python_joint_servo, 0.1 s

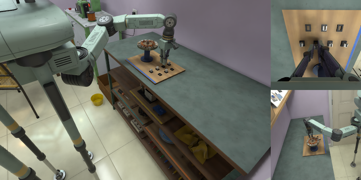R joints -42 107 84 92 73 96 42, 754 -54 59, 0 0 -100, -100 6 0, 12. Torso joints 583. Base. Camera 103 -601 545, 45 59 -67, 80 -60 0
arm.servo_j([-0.734, 1.865, 1.459, 1.600, 1.275, 1.669, 0.731])
arm.gripper.move(0.012)
torso.move(0.583)
base.move(0.000, 0.000, 0.000)

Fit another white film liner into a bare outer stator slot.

arm.servo_j([-0.736, 1.918, 1.408, 1.549, 1.225, 1.731, 0.758])
arm.gripper.move(0.009)
